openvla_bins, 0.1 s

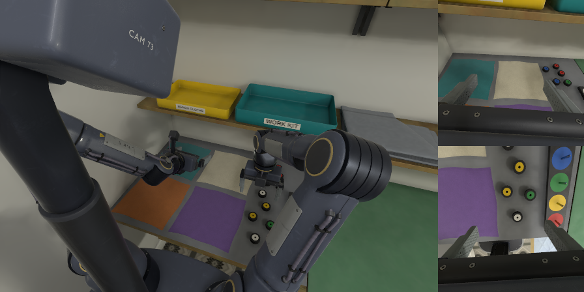R 139 161 787, -1 79 62, 95 21 -25, 110. L -93 28 827, 34 -17 92, 92 24 -30, 110. Base. Camera 819, 1 -78 -62

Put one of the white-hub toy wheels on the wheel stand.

128 130 128 129 128 128 255 128 128 128 128 128 128 255 128 128 128
